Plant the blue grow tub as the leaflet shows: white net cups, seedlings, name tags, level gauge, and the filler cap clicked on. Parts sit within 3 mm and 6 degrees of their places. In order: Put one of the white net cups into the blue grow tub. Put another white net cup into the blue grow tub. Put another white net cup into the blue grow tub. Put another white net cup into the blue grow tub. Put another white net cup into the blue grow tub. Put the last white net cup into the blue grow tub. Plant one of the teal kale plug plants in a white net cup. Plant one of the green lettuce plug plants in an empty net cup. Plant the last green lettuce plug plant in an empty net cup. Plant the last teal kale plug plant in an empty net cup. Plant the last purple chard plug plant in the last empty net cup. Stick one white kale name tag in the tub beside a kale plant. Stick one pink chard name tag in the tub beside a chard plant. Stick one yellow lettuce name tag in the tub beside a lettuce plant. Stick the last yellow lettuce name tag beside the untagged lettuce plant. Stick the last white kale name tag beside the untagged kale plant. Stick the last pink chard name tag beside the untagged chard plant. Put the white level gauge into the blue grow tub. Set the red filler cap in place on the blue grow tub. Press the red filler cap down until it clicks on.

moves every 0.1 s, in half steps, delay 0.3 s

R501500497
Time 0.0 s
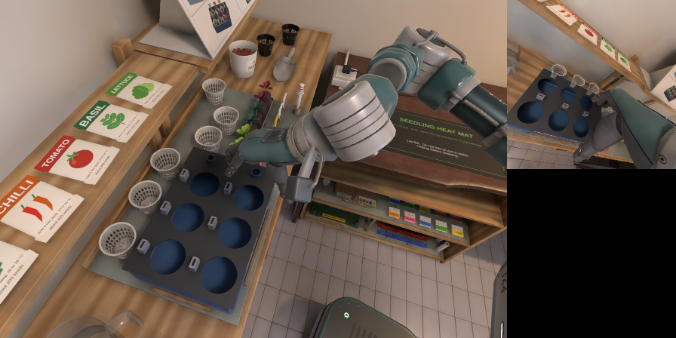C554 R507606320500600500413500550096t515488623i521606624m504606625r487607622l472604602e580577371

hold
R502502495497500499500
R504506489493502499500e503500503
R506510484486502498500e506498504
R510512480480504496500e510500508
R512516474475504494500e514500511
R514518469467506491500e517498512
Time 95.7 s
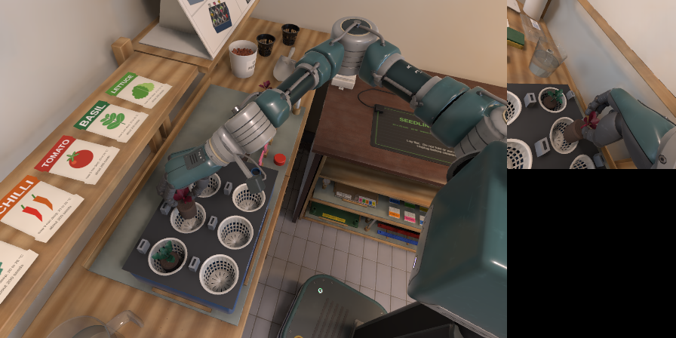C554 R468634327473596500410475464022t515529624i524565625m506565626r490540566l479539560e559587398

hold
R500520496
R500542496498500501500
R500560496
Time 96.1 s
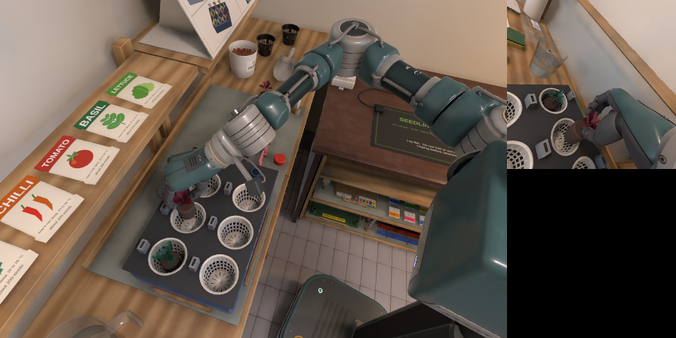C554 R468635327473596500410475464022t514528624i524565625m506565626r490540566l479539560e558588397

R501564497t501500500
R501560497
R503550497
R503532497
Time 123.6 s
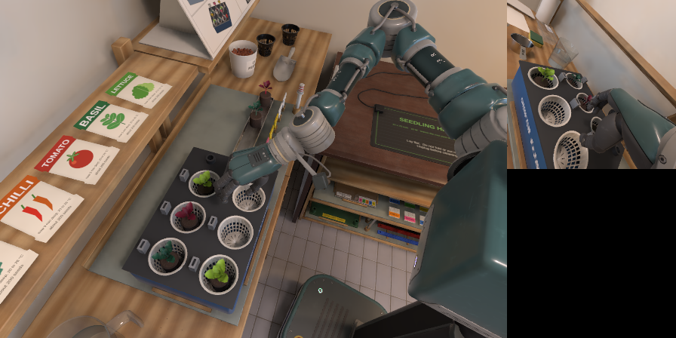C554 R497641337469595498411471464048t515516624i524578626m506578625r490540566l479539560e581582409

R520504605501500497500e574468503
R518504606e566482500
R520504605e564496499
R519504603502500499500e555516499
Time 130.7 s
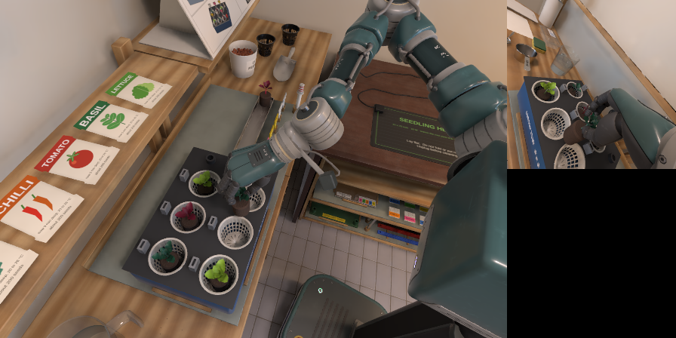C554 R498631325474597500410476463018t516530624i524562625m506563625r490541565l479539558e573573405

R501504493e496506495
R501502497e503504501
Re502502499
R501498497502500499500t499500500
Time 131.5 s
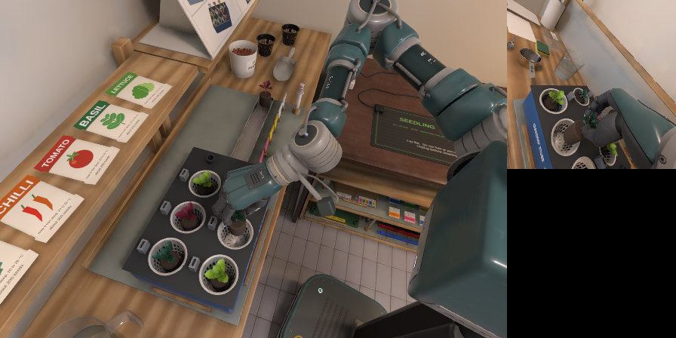C554 R496634317473596499410475463018t515530624i524562625m506563625r490541565l479539558e565575401

hold
R501502497
hold
hold
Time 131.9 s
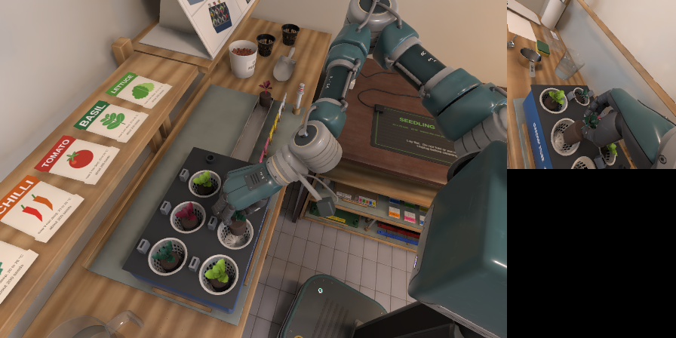C554 R496635317473596500410475463018t515529624i524562625m506563625r490541565l479539558e565575401

hold
R500508496498500505500
R498520492497500508500
R498536492497500508500
R499548494498500505500
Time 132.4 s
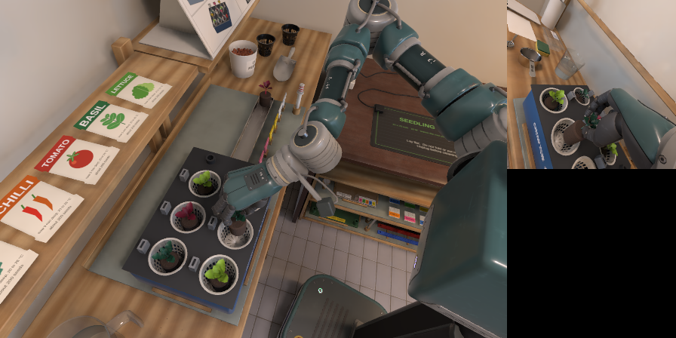C554 R496635317473596500410475463018t515529624i524562625m506563625r490541565l479539558e565576401

R501556497
R501556497e500544500
R501548497e498534496
R500538496
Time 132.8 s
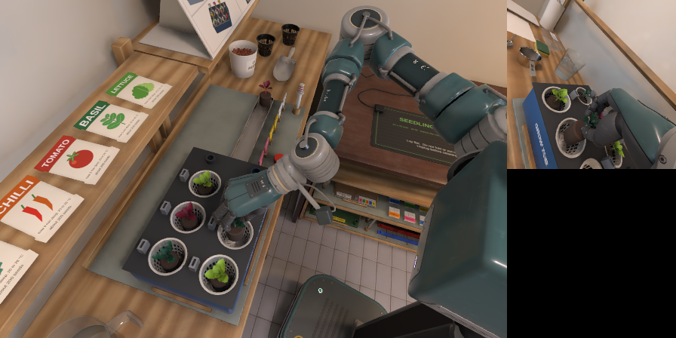C554 R496642316469595498412470464018t515529624i524562625m506563625r490541565l479539558e564585401

R501526497
R501514497
R501506497
R501504497i500502500m500502500
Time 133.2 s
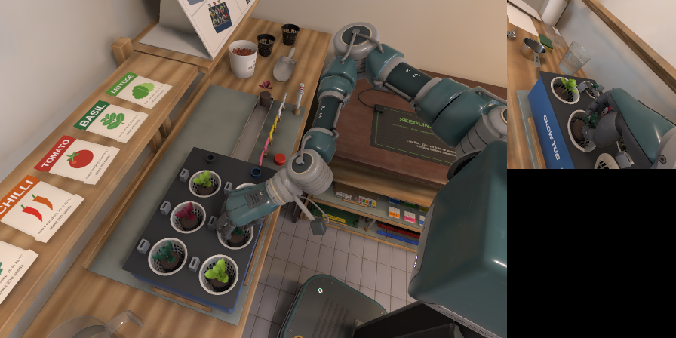C554 R496652316469595498412470464018t515529624i524562625m506563625r490541565l479539558e564593401

Rt500499500i500503500r500500501l500500501
Rm500502500
R501500497
hold
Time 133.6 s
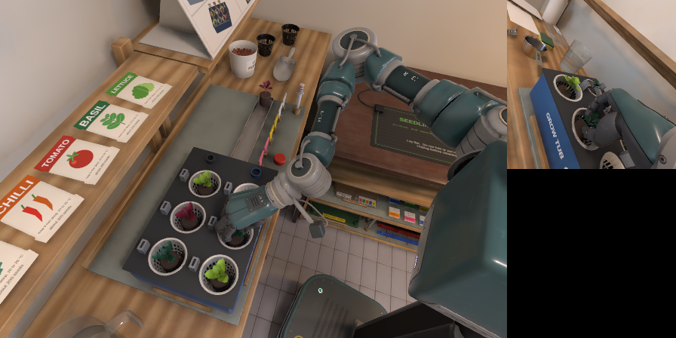C554 R496654316468595498412470464018t515529624i524562625m506563625r490541565l479539558e564595401

Rt500497500i500503500m500503500
R501500497t500493500i500507500m500507500
hold
hold
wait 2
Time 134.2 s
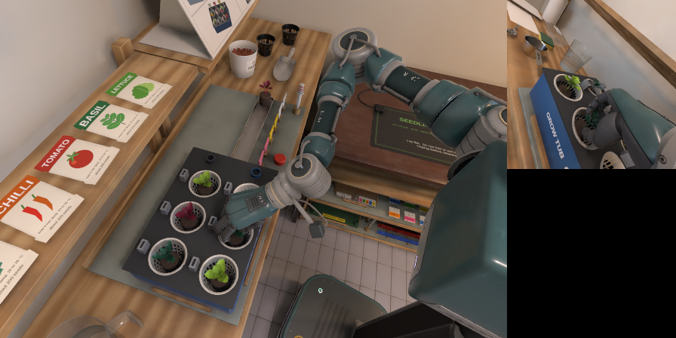C554 R496654316468595498412470464027t515526624i524568625m506568625r490541566l478539559e564595401

hold
R501496497t501499500
R501492497
hold
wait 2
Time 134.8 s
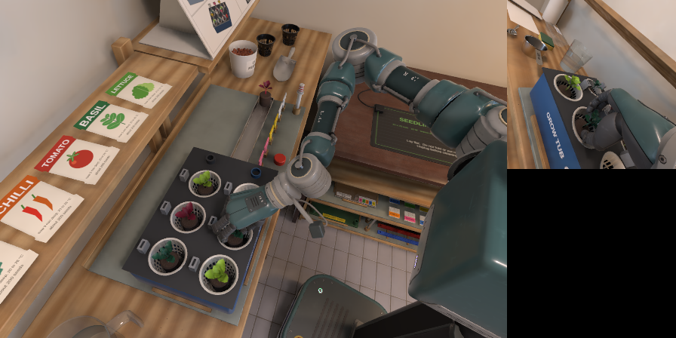C554 R496654316469595498412470464035t515522624i524572625m506572625r490541566l478539559e564595401

R499496498t500504500i500496500m500495500
R499494498
R501494497t500504500i500496500m500495500
Rt500504500i500496500m500497500
hold
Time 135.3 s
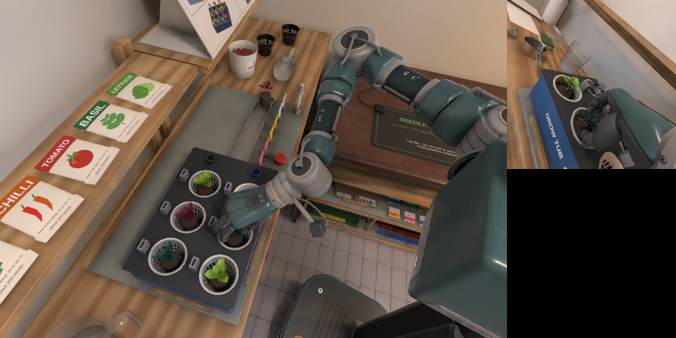C554 R496653317469595498412470464034t515522624i524571625m506571625r490541566l478539559e564594401

Ri500499500m500498500r500500499
Rt500503499i500499499m500497499r500500497l501500498
R501496497i500499500
R501482497r500500497l500500497
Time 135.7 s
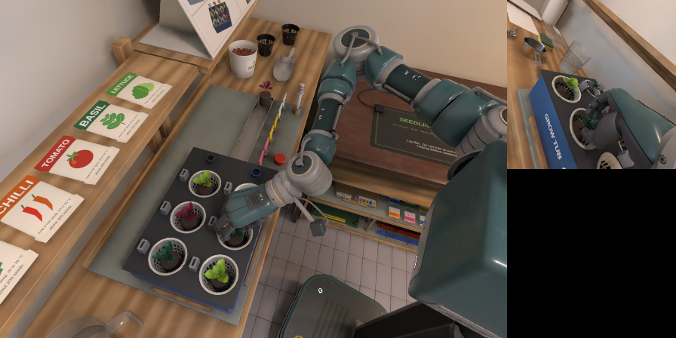C554 R496653317468595498412470464024t516527624i524566625m506566625r490541566l478539559e564594401

R501462497r500500497
R502448499501500497500r500501498l500501498e499450503
R500442500504502494500
R500442500504502494500m500499500
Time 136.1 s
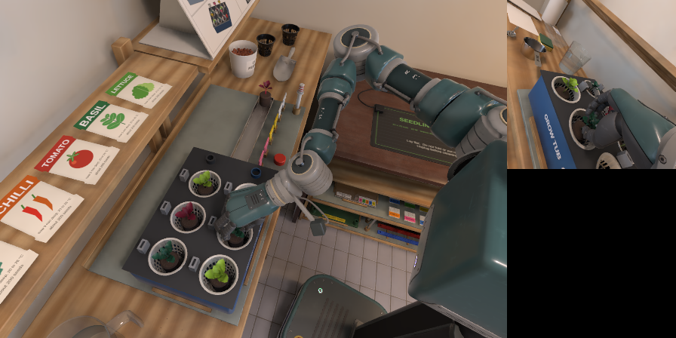C554 R496651317468595498412470464020t516529623i524565625m506563625r490541563l479539557e564593401

R502450499504500494500
R502470499t499501500
R501486497i500499500m500499500
hold
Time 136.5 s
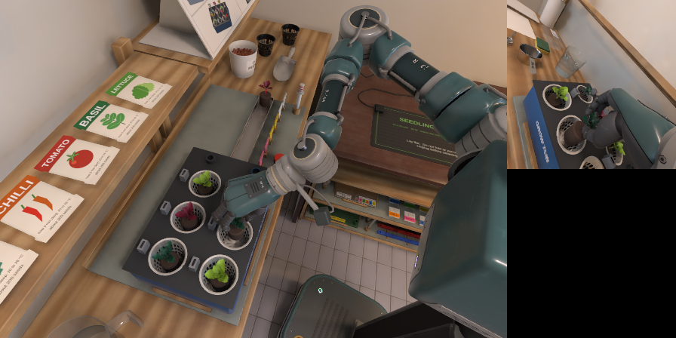C554 R496640317471596499411473465019t516530623i524565625m506563625r490541561l479540555e564582401

Rt500502500m500498500
hold
R501500497
hold
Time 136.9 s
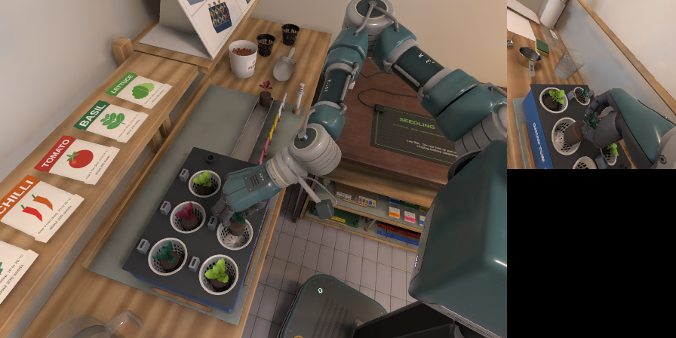C554 R496636317473596500410475464019t515530623i524564625m506563625r490541561l479540555e564578401

Rt500500501r500500501l500499501
R501502497t500499501e503496501
R500508496497500503500r500499502l500499502e503508501
R501518493497500508500
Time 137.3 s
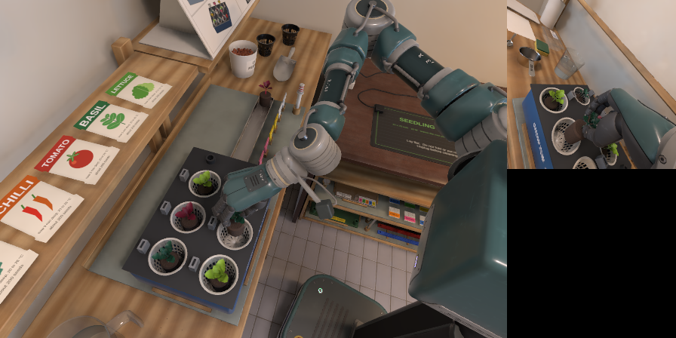C554 R496636317473596500410475464017t515531623i524564625m506562625r490541561l479540555e564578401

R501532493497500508500r500499502
R504544494498500505500l501500501
R502550495
R500552496501500502500
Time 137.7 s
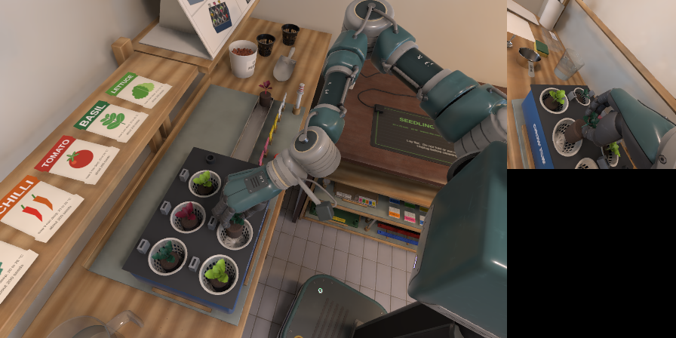C554 R496638317470595499411472464018t515530624i524564625m506562625r490541563l478539557e564580401

R500546496r500500501l500500501e499536498
R501538497e503528501
R502524499e503514501
R502514499
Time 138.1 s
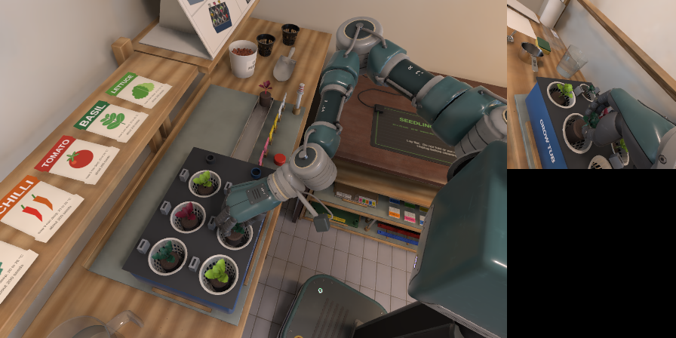C554 R496648316468595498412469465018t515530625i524564625m506562625r490540564l479539558e564590401

R501506497
R501506497i500501500m500503500
Rt500499500r500500501l500500501
hold
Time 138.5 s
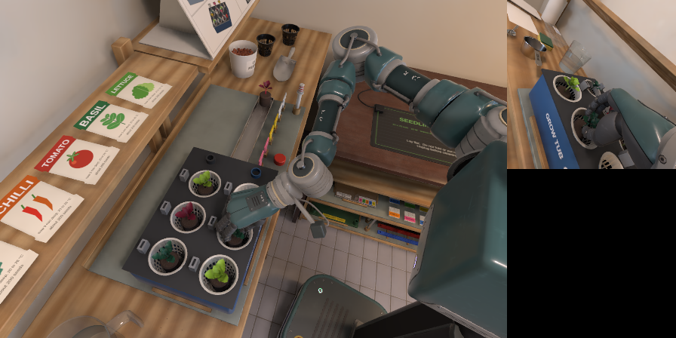C554 R496653316468595498412469465018t515530625i524564625m506562625r491540565l479539559e564594401

R501500497
hold
Rt500497500i500503500m500503500
Rt500493500i500507500m500507500
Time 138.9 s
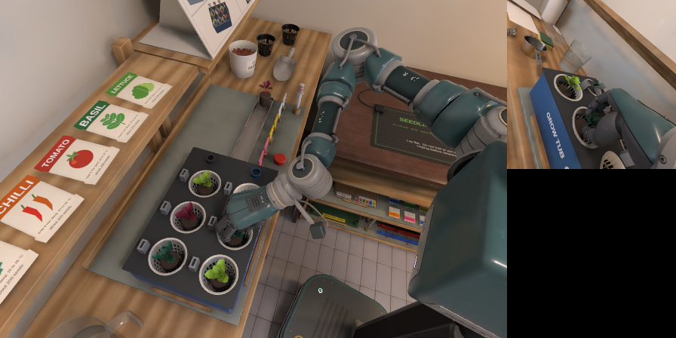C554 R496654316468595498412469465021t515529625i524565625m506564625r491540566l479539559e564595401

Rm500507500
hold
hold
hold
hold
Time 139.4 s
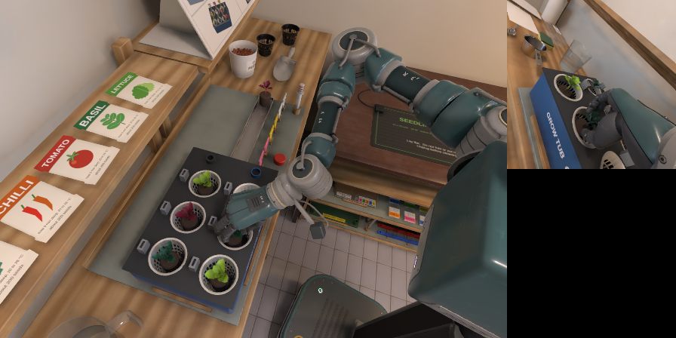C554 R496654316468595498412469465032t515523625i524570625m506570625r490540566l479539560e564595401

R501496497
R501492497
R501492497
hold
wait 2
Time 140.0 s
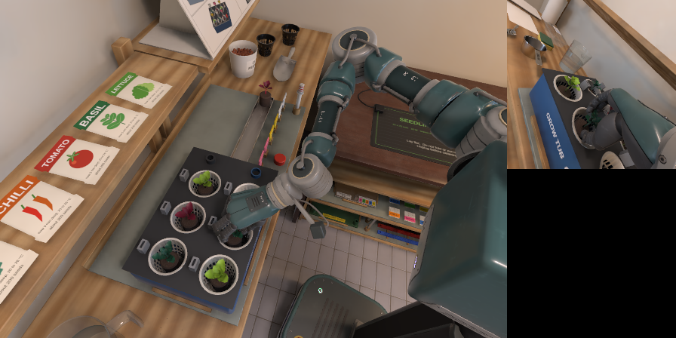C554 R496654316468595498412469465035t515522624i524572625m506572625r491540566l479539560e564594401

R499498498t500506500i500496500m500495500
R497498499
Ri500496500m500495500
Ri500500501m500499500
R501498497t500504499i500498500m500498500r500500499l500500499
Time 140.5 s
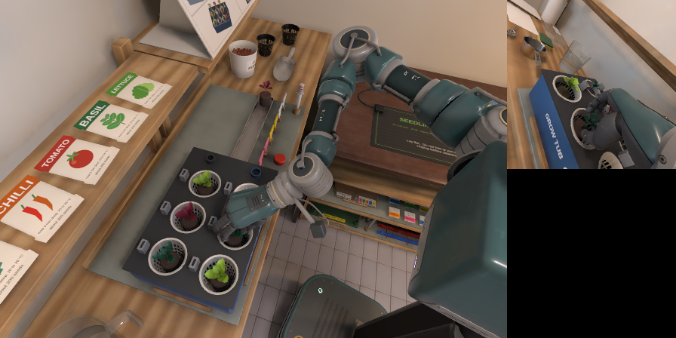C554 R496653316468595498412469465030t515525625i524570625m506570625r491540566l479539560e564594401

Rt500501500m500498500r499500500l501500500
Rt500503499i500497499
R501496497t500503499r500501498l500500498
R501482497i500498500m500498499r500500497
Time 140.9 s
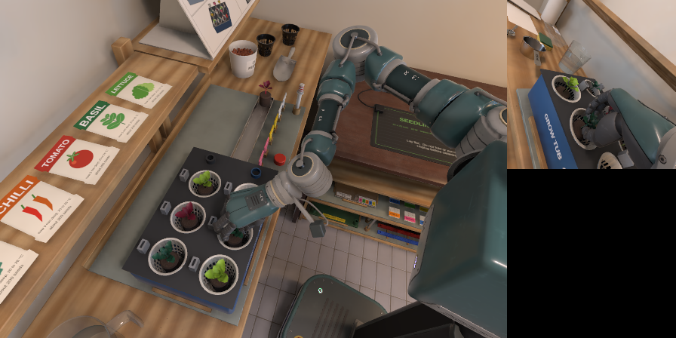C554 R496653317468595498412469465023t515529624i524567626m506567625r490540565l479539559e564594401

R501462497t500502500r500500497l500500497
R501448497501500497500r500500497
R500440500504500494500r500501498l501501498
R502442499503500492500e497428495
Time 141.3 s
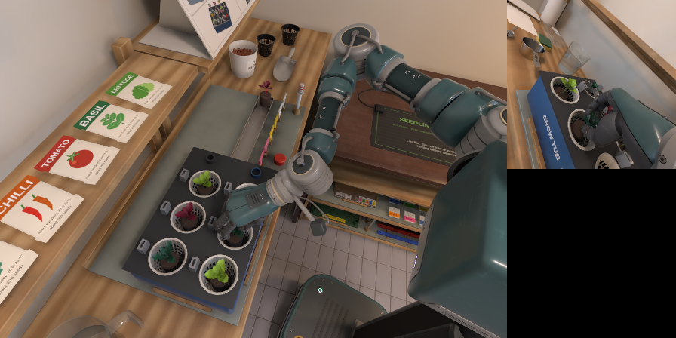C554 R496650317468595498412469465019t515531623i524565625m506565625r490540563l478539557e564593401

R502450499503500492500m500499500
R502470499t499500500r500500501l500500501
R499486498501500497500t500499500
Rr500500502
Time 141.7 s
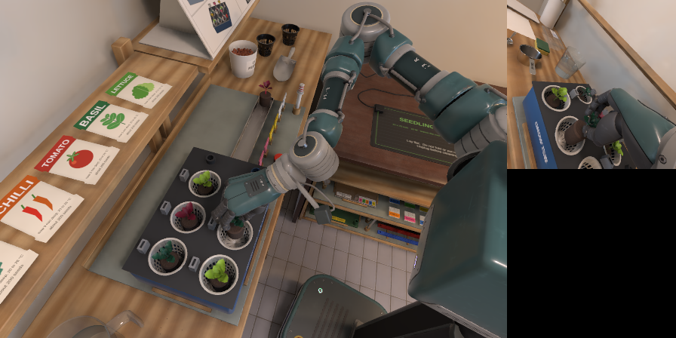C554 R496639317472596499411473464018t515532624i524564625m506565625r490541561l479540555e564581401

R501500497l500499501
Rr500500502l500499502
Rm500501500
hold
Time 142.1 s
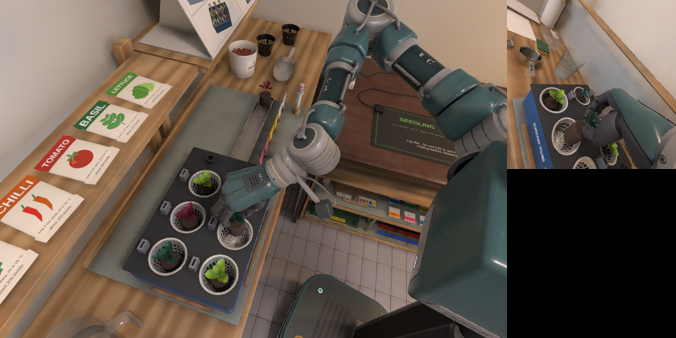C554 R496636317473596500410475464019t515530624i524564625m506564625r490541563l479540556e564576400

Rt500499500i500501500
hold
R502508495498500505500r500500501
R501518493497500508500t500501500i500499500m500499500
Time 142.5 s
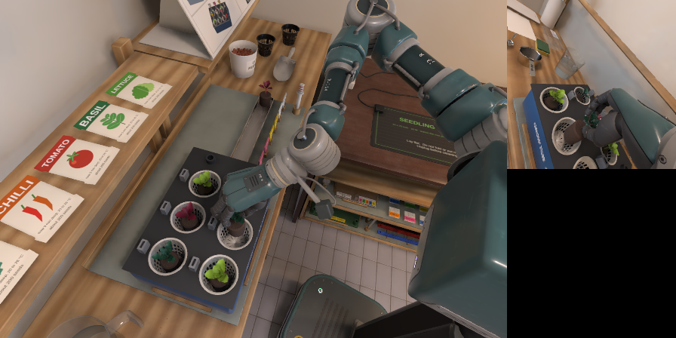C554 R496636317473596500410475464019t515530624i524564625m506565625r490541564l478539558e564576400

R503532492497500508500t500503500m500498500r500500499l501500499
R501542493498500505500i500498500r500500498l501501498
R502550495t500503500i500499500r500500497
R501552497499500503500t500502500e502544499
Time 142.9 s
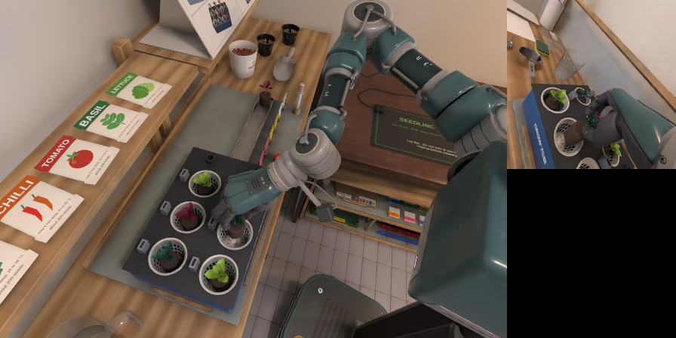C554 R496639317470595499411471464020t515530624i524564625m506565625r490541565l478539558e564580401

R501546497t500501500
R501538497r500500501l500500501
R501524497
R501512497
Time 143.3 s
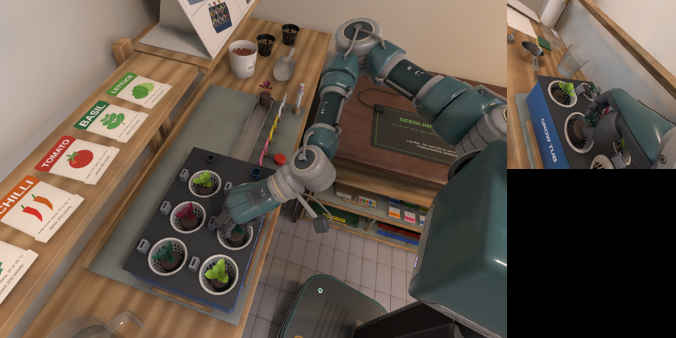C554 R496649316468595498412469465017t515532624i524563625m506564625r490541562l479540556e564590401

R501506497t499500500r500500501
R501506497l500499501
Rr500500501
Rt500498500i500501500m500501500
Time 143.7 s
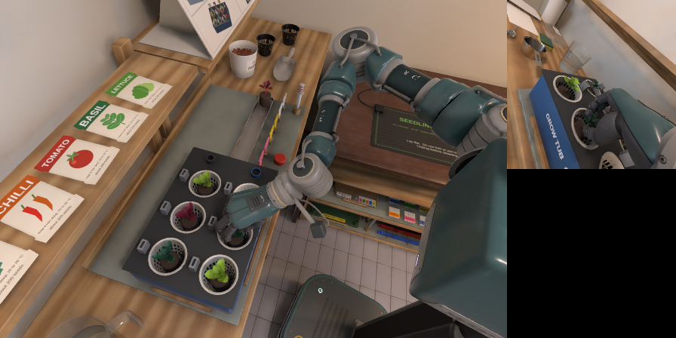C554 R496654316468595498412469465017t515532624i524563625m506564625r490541563l479540557e564594401

R501500497t500497500i500502500r500500502l500500502
hold
Rt501497500i500502500m500502500
Rt501492500i500507500m500507500
Rm500507500
Rt500495500
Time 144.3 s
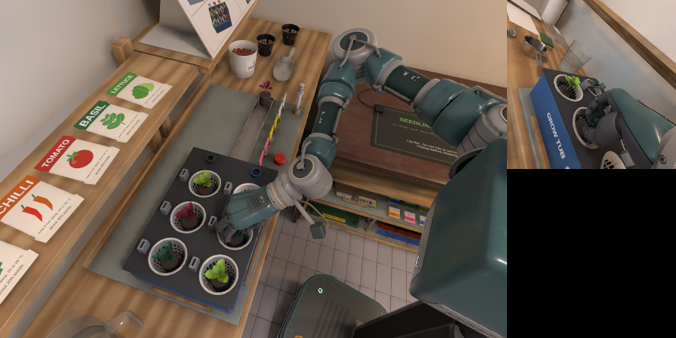C554 R496654316468595498412469465021t514529624i524565625m506565625r490541566l478539559e564595401

hold
hold
hold
R501496497
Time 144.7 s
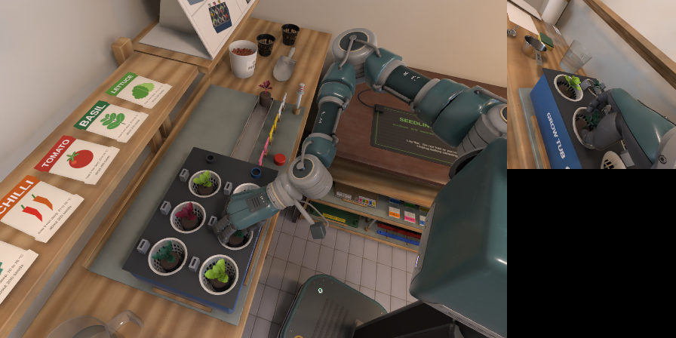C554 R496654316468595498412469465034t515522624i524571625m506572625r490541566l478539560e564595401

R501492497t500499500
R501492497
hold
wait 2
R498496496t500494500i500506500m500506500
